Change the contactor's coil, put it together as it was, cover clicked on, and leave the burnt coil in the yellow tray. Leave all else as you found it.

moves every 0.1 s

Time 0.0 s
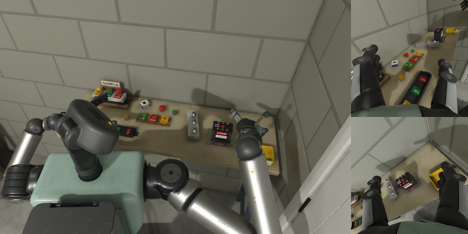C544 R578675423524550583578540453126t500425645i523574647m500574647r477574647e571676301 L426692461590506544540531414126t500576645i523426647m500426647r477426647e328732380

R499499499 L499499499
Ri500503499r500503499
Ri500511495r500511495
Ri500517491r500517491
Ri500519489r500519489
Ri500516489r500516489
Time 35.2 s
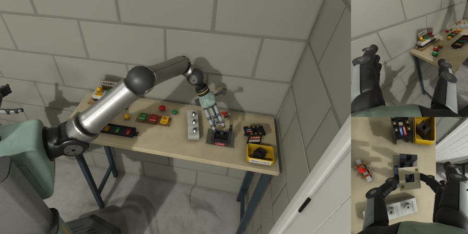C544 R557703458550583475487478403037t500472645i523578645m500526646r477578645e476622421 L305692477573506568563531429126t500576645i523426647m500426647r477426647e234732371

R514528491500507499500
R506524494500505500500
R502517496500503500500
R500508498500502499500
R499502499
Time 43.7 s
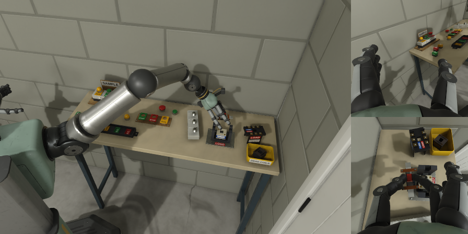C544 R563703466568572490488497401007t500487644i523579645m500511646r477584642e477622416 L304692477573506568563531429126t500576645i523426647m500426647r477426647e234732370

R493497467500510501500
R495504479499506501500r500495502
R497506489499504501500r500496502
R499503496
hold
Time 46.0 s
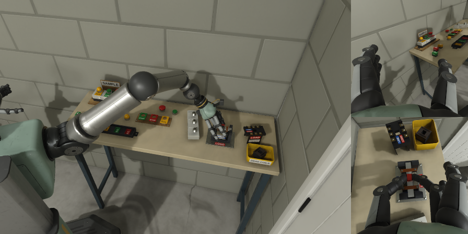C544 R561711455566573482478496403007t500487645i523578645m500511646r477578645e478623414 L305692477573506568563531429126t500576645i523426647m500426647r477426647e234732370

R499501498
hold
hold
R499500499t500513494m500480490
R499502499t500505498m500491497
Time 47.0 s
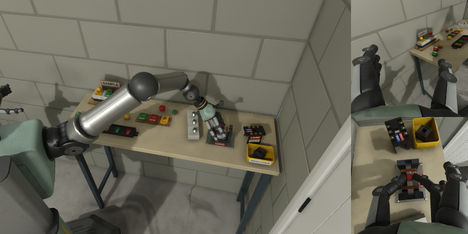C544 R561712455566573482478496403012t500484645i523578645m500514647r477578645e479624414 L305692477573506568563531429126t500576645i523426647m500426647r477426647e234732370

R499491499t500496499m500504499
R501483499t500499500m500501500
R509481498500499500500t500496500i500509495m500504500r500509495
R519485497500497499500t500493500i500514492m500506500r500515491
R534492497501494499500t500490500i500514492m500510500r500516490
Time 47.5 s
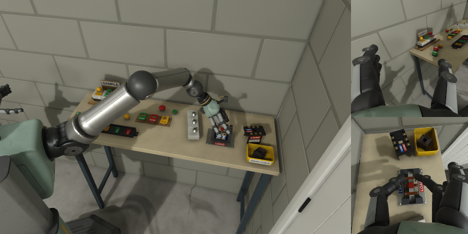C544 R566705455567572484481496402023t500479644i523588640m500520646r477588640e477622414 L304692477573506568563531429126t500576645i523426647m500426647r477426647e234732370

R546497496500491499500t500488500i500513491m500511500r500515490
R553501496500489498500t500488500i500511492m500512500r500511492
R552504496500488498500t500488500i500509493m500512500
R547506496500489498500t500488500m500512500r500504497
R540507497501492498500t500490500m500510500
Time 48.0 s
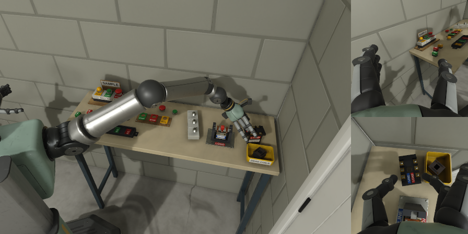C544 R594708454571571497500496400057t500462645i523602630m500537646r477602629e483632415 L305692477573506568563531429126t500576645i523426647m500426647r477426647e234732371

R528508498501495499500
R516508499500497499500i500501499
R506504499500498499500
R501500498
hold
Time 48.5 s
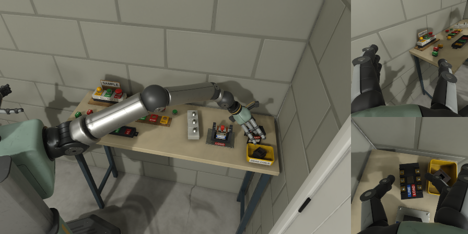C544 R600710454571570500504497400066t500458645i523603629m500541646r477603629e486638417 L304692477573506568563531429126t500576645i523426647m500426647r477426647e234732370

hold
hold
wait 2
R499506498
R499514498t500502500m500498500
R499519499t500505500m500495500
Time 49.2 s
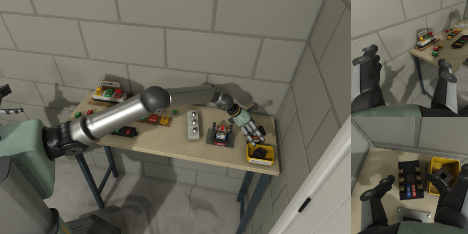C544 R600715454571570501504497400065t500458645i523603629m500541646r477603629e487640417 L304692477573506568563531429126t500576645i523426647m500426647r477426647e234732370

R500519498e505513499
R499516498t500505500m500495500
R499510499t500505500m500495500
R499504499t500505500m500495500
Rt500505500m500501500
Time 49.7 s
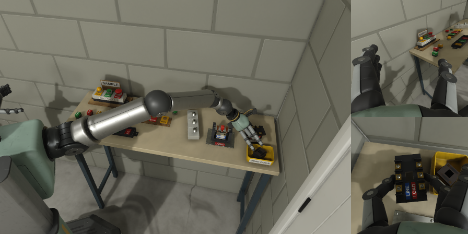C544 R600721454571570500504497400054t500464645i523603629m500535647r477603629e488644417 L304692477573506568563531429126t500576645i523426647m500426647r477426647e234732371

Rt500507499i500499501m500489498
Rt500522494i500495504m500465488r500497503
Rt500536486i500494505m500446473r500494505
Rt500540482i500494505m500443467r500493506
Rt500541482i500494505m500443467r500494505
R500500499i500494505r500494505
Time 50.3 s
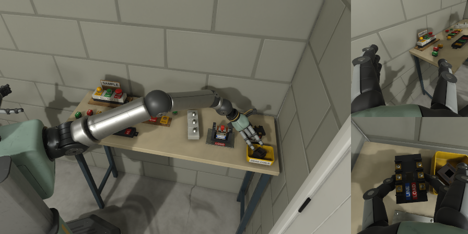C544 R600721454571570501504497400049t500467644i523596635m500533646r477596635e489644417 L305692477573506568563531429126t500576645i523426647m500426647r477426647e234732371

Ri500493505r500493505
Ri500493504
hold
Ri500495503r500497502
R499495499i500493504r500497502
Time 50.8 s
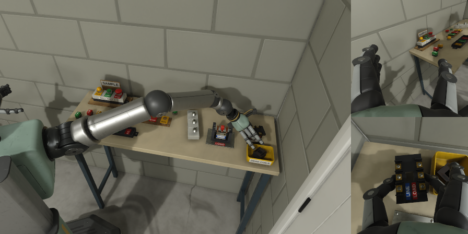C544 R600721454571570500504497400049t500467644i523586641m500533646r477589640e489644417 L304692477573506568563531429126t500576645i523426647m500426647r477426647e234732371

R499486499
R496473498500502500500
R490462498501504500500
R482458499501506500500
R473460500500507500500
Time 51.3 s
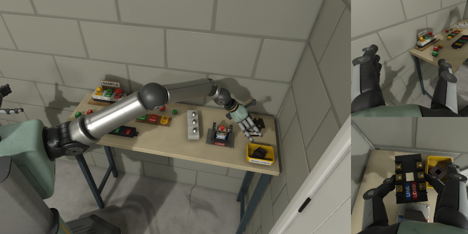C544 R595706454571570496497497400049t500467644i523581644m500533646r477587641e485635416 L304692477573506568563531429126t500576645i523426647m500426647r477426647e234732371

R465467501500507500500
R458474502500508500500
R453481502500509500500
R451489502500508500500
R454497501500507501500
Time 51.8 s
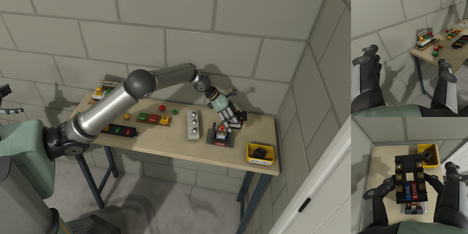C544 R571695455570570486483497401049t500467644i523581644m500533646r477587641e476620413 L304692477573506568563531429126t500576645i523426647m500426647r477426647e234732371

R460503501500506501500e495492497
R471508500500504501500e499498499
R485511499500502500500
R493509499500501500500
hold
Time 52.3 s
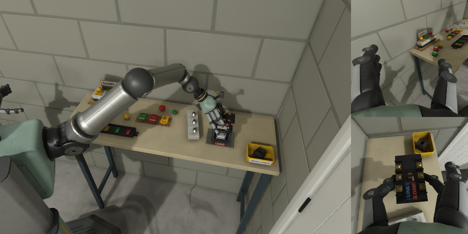C544 R561700456569570482478497403049t500467644i523581644m500533646r477587641e475618412 L305692477573506568563531429126t500576645i523426647m500426647r477426647e234732371

hold
hold
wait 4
R499499498
R499500498
R500502498501501499500
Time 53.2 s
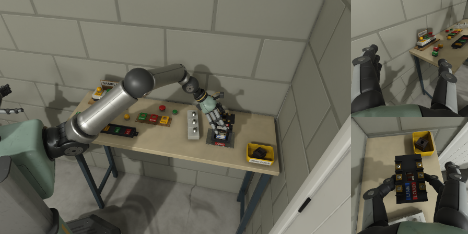C544 R561700455569570482478497403049t500467644i523581644m500533646r477587641e475618412 L305692477573506568563531429126t500576645i523426647m500426647r477426647e234732371

R500503499
R499504499
R499504499
R499504498
R499503498
